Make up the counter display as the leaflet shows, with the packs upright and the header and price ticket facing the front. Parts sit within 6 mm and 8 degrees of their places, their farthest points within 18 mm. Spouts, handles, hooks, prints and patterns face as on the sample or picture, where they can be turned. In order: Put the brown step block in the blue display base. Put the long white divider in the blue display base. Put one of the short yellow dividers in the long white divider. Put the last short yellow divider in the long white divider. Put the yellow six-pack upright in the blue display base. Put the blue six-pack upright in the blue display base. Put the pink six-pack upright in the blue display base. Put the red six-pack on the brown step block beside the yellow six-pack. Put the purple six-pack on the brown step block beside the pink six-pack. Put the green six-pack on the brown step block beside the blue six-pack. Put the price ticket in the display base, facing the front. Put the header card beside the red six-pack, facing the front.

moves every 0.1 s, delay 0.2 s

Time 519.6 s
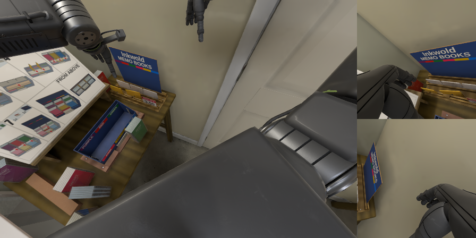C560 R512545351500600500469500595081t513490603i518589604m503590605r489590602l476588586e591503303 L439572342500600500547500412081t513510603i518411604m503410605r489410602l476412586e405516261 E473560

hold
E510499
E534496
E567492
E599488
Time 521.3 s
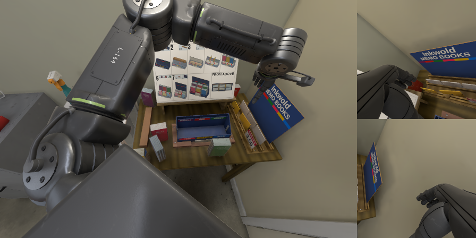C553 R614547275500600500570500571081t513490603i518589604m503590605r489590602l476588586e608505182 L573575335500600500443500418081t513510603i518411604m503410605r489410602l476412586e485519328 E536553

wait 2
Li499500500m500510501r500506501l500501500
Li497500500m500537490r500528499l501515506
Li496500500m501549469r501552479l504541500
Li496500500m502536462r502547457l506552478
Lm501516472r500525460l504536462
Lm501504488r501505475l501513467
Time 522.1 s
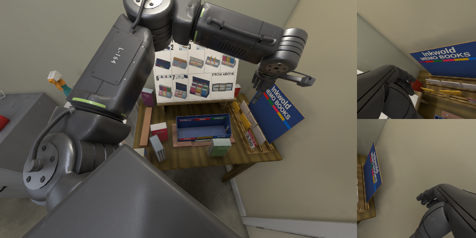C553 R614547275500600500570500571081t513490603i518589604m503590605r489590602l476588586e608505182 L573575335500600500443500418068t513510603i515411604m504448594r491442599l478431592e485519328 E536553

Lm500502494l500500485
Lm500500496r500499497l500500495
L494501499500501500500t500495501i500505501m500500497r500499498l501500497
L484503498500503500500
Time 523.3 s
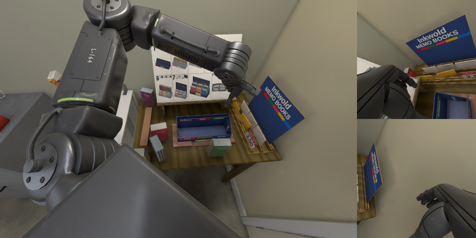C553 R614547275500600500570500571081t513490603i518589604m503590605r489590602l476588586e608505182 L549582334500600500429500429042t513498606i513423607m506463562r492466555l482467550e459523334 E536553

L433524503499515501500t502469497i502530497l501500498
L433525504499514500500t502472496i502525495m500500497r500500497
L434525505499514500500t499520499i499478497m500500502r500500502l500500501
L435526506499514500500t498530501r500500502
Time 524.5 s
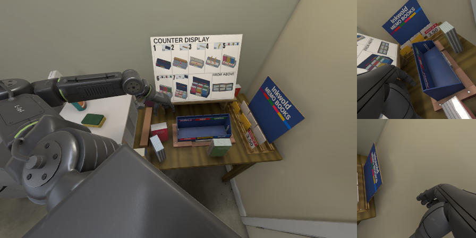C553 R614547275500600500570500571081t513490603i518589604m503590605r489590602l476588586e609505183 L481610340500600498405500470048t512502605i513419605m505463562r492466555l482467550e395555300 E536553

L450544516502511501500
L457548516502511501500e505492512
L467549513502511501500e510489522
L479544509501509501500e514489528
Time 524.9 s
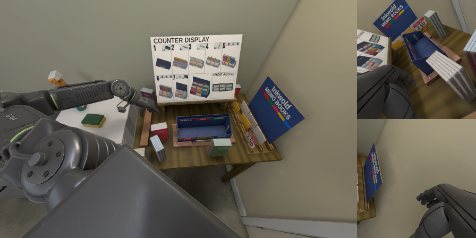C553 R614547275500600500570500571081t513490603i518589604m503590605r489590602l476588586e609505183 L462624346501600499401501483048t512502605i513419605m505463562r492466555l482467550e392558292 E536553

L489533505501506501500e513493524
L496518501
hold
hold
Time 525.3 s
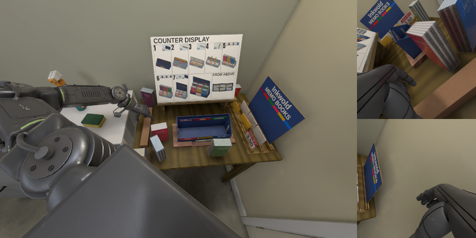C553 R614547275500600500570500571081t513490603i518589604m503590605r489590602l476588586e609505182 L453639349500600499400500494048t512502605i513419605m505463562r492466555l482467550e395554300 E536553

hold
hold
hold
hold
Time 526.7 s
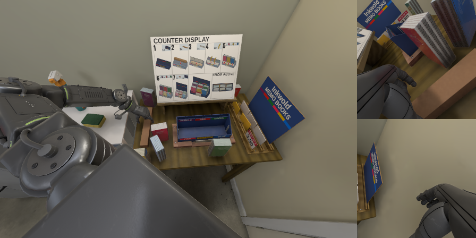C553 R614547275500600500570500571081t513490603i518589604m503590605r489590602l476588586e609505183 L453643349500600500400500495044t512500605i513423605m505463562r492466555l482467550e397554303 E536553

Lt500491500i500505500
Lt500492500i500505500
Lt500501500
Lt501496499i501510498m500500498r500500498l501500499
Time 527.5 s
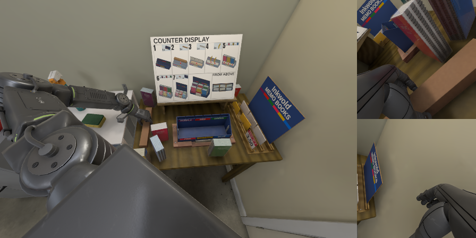C553 R614547275500600500570500571081t513490603i518589604m503590605r489590602l476588586e609505182 L453649349500600501400500496023t513487604i513439605m505463560r492466554l482467548e399554307 E536553

L500485499t501484497m500500497r500500498l500500498
L500471499500499500500r500500498l500500498e487496484
L500457499499498501500e485494479
L500445499499495502500m500500498r500500498l500499498e483492474
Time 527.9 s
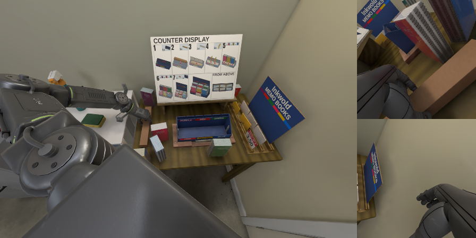C553 R614547275500600500570500571081t513490603i518589604m503590605r489590602l476588586e609505182 L453646349501600501400501496022t513486604i512439605m505463557r492467551l482467546e399554305 E536553

L500436499498492502500
L501431498497488503500
L501429498496484505500m500499498r500499499l500499499
L503430497496481506500
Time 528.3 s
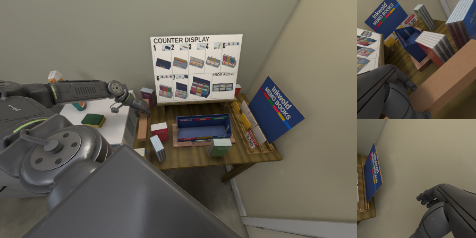C553 R614547275500600500570500571081t513490603i518589604m503590605r489590602l476588586e609505182 L453627349499600499401499489022t513486604i512439605m505463555r492467549l482466544e393551297 E536553

L505431497496478506500
L511435496497477506500
L518441494498476506500t500485497r500499499
L529454491499476505500e505500513
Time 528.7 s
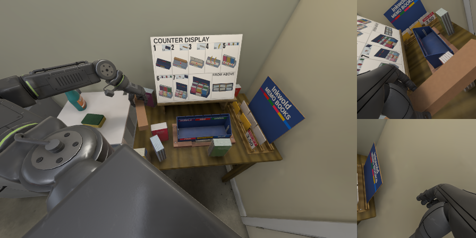C553 R614547275500600500570500571081t513490603i518589604m503590605r489590602l476588586e609505183 L454603349493600494406491467023t513486604i512439605m505462553r492466548l482465543e390548289 E536553

L540471489500476504500
L548489489501476503500
L551502489502476503500i503516496r499499499
L552510490502476502500
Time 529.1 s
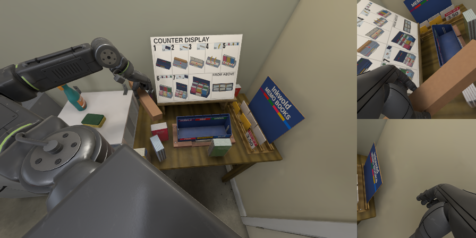C553 R614547275500600500570500571081t513490603i518589604m503590605r489590602l476588586e609505183 L465589346489599490420485442023t512486604i512439605m505462553r492465547l482465543e391547292 E536553

L550514490503476501500
L550516490504476499500
L549517490505476499500
Re500500501 L547517491505477498500e548501545
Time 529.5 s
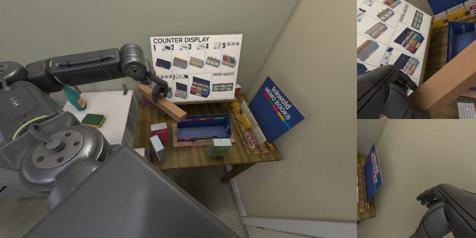C553 R614547275500600500570500571081t513490603i518589604m503590605r489590602l476588586e609505182 L482592343488599489440484422023t512486604i514439605m505462553r491464547l482465543e399548307 E536553

Re500500502 L543515492505479498500e550487540
L537513494505482498500t503485498i501516496e552472534
L537513494505481498500e561460531
L542516493505479497500e575456529
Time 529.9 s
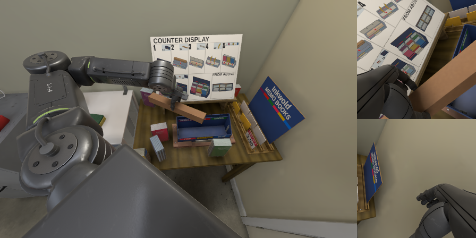C553 R614547275500600500570500571081t513490603i518589604m503590605r489590602l476588586e609505182 L499598341492599492462490408023t512486604i514439605m505462553r491464547l482465543e415548322 E536553

L549520493506477497500e592457525
L554523493505477497500e601466517
L556528493504478497500e603477507
L554533492503481497500e601487496
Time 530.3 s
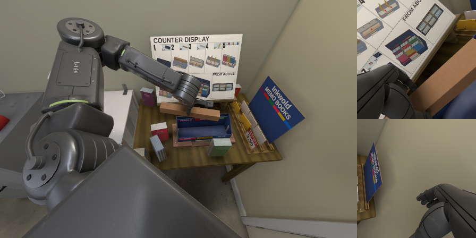C553 R614547275500600500570500571081t513490603i518589604m503590605r489590602l476588586e609505182 L514604340496600497486496401023t513487605i513440605m505462553r491464547l482465543e439534334 E536553

L542536493503486497500e584494490
L526537495502492498500e562501489
L511535497t500484497e537510494
L502532499500499499500e521516498
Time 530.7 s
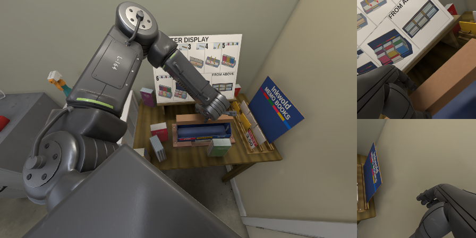C553 R614548275500600500570500571081t513490603i518589604m503590605r489590602l476588586e608505182 L531616338499600500507500400023t513487605i513440605m505462553r491464547l482465543e472528335 E536553

L499524499
hold
hold
hold
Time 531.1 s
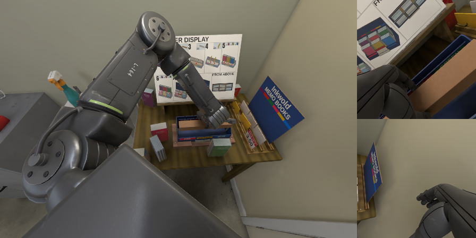C553 R614547275500600500570500571081t513490603i518589604m503590605r489590602l476588586e608505182 L533627338500600500509500400023t512487604i513440605m505462553r491464547l482465543e483532333 E536553

hold
hold
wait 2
L498500501
hold
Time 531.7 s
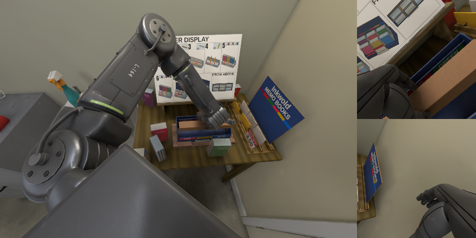C553 R614547275500600500570500571081t513490603i518589604m503590605r489590602l476588586e608505182 L533627338500600500509500400023t512487604i513440605m505462553r491464547l482465543e483533334 E536553

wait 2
L498500499
L498501499500499501500
L497503499
L498508499499499501500
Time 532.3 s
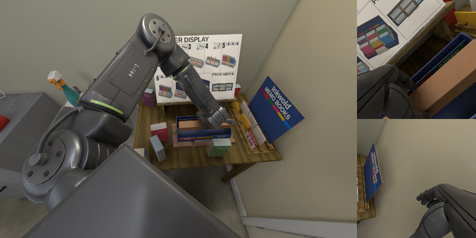C553 R614547275500600500570500571081t513490603i518589604m503590605r489590602l476588586e608505182 L533627338500600500509500400023t512487604i513440605m505462553r491464547l482465543e483533334 E536553

L498514500
L499517500
L499518500
L499518499
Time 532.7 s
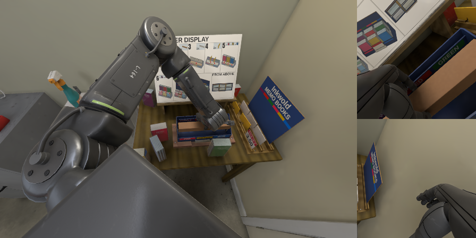C553 R614547275500600500570500571081t513490603i518589604m503590605r489590602l476588586e608505182 L532630338499600499510500401023t512487604i513440605m505462553r491464547l482465543e483535334 E536553

L499519499
L499519499e507513499
L499519500e509513498
L499518500
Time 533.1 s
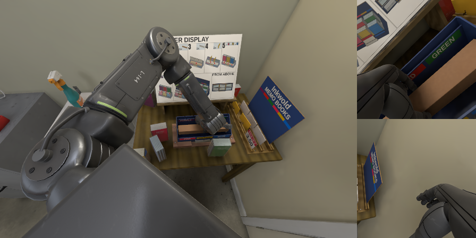C553 R614547275500600500570500571081t513490603i518589604m503590605r489590602l476588586e608505182 L532636338499600499510499401023t512487604i513440605m505462553r491464547l482465543e485540334 E536553

L498517500
L499512500
hold
hold
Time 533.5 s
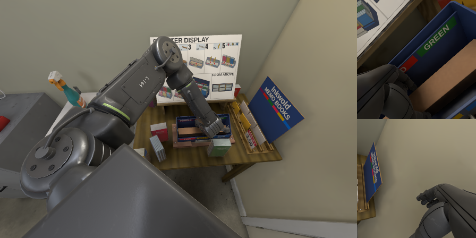C553 R614548275500600500570500571081t513490603i518589604m503590605r489590602l476588586e608505182 L532644338499600499510499401023t512487604i513440605m505462553r491464547l482465543e487545334 E536553

L499500499
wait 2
Lt501492499i501508498
L499500500t499500500i500501500
Lt500501500i500499500
L499499499t500501500i500498500
L498498499t500502500i500498500
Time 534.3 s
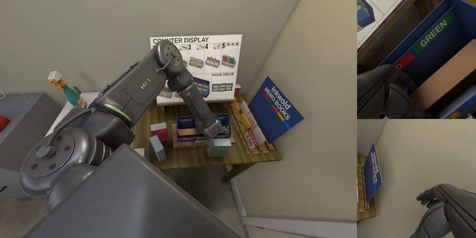C553 R614548275500600500570500571081t513490603i518589604m503590605r489590602l476588586e608505182 L532645338499600499510499401025t512488605i513439605m505462553r491464547l482465543e488546334 E536553

Lt500503500i500498500
Li500497500
Lt501500500i500496500m500501504r500501503l500500501
Lt501498500m500500505l500502504
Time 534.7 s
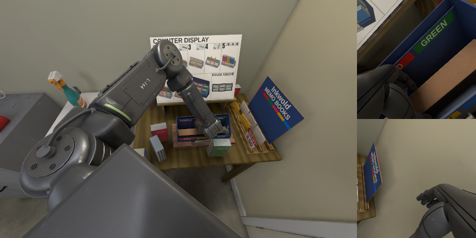C553 R614548275500600500570500571081t513490603i518589604m503590605r489590602l476588586e608505182 L532645338499600499510499401029t512490605i513436605m505462553r491464547l482465543e488546334 E536553

Lm500500505r500501506l500501503
L499496500m500500505
L499489500m500501504r500501504l501500501
L499484500500501500500r500500502l501500501
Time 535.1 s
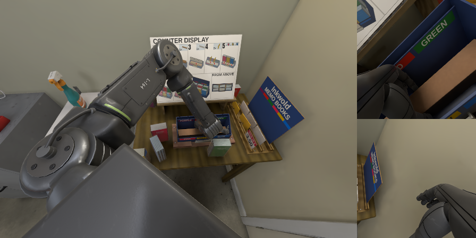C553 R614548275500600500570500571081t513490603i518589604m503590605r489590602l476588586e608505182 L532645338499600499510499401029t513489605i513433605m505463558r491466552l481467546e488546334 E536553

L499483499500503500500r500500501l500500501
L499485499500508500500l500500501
L499488500500514500500r500500501l500500501
L499491499500519500500m500500501l500500501e483495505
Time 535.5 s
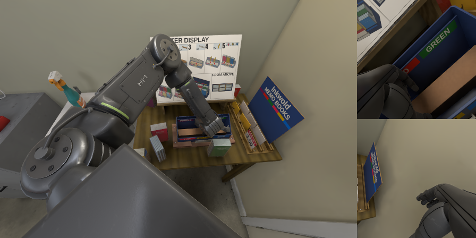C553 R614548275500600500570500571081t513490603i518589604m503590605r489590602l476588586e608505182 L532640338499600499508499400028t513489605i513433605m505464561r491466554l482466547e486543334 E536553

L499492499499522501500l500500501e473504508
L499492499499523501500e468508509
L499492499499523501500l501500501e464511509
L499492498499523501500e466512507
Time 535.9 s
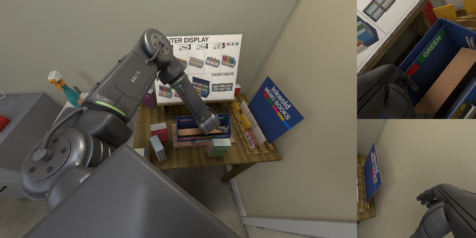C553 R614548275500600500570500571081t513490603i518589604m503590605r489590602l476588586e608505182 L532637338498600499486499401028t513489605i513433605m505464562r491466555l481467549e480541336 E536553

L498492498498523501500e466513505
L499493497498524501500e466513504
L499493496498524501500l500501501e466513503
L499494495498524501500e470514502
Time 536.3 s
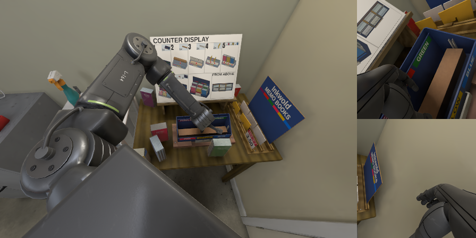C553 R614547275500600500570500571081t513490603i518589604m503590605r489590602l476588586e608505182 L532634337496600498459497409028t513489605i513433605m505464562r491466555l482467549e469544338 E536553

L498496494498523500500e475508500
L499497492498523500500e479506499
L500498491499523499500e481506499
L500500491499524499500
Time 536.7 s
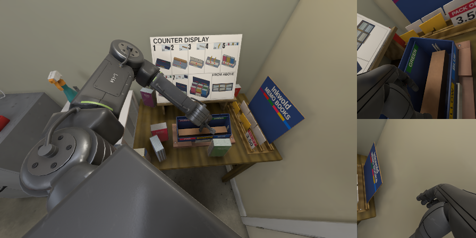C553 R614548275500600500570500571081t513490603i518589604m503590605r489590602l476588586e608505182 L532632335494600497435494424028t513489605i513433605m505464562r491466555l482468550e458548338 E536553

L500502492499524498500
L500504492499524498500
L501505493499523497500e489505499
L501507494500523497500
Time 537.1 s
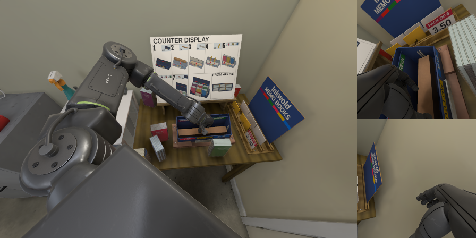C553 R614548275500600500570500571081t513490603i518589604m503590605r489590602l476588586e608505182 L533633332494600498416494446028t513489605i513433605m505464562r491466555l482468550e453549338 E536553

L500509495500523496500
L500510497501522496500e498505499
L499512498501521497500e500504500
L499514498501517497500
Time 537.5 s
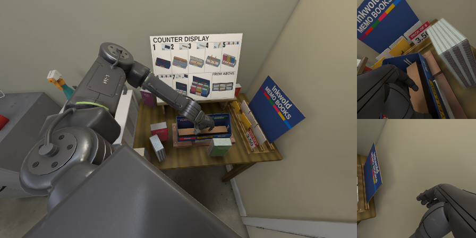C553 R614547275500600500570500571081t513490603i518589604m503590605r489590602l476588586e608505182 L533635331497600499404497471028t513489605i513433605m505464562r491466555l482468550e450550338 E536553

L499517498500511498500
L500517500501505499500
L499517502502502500500
L499513505503500500500
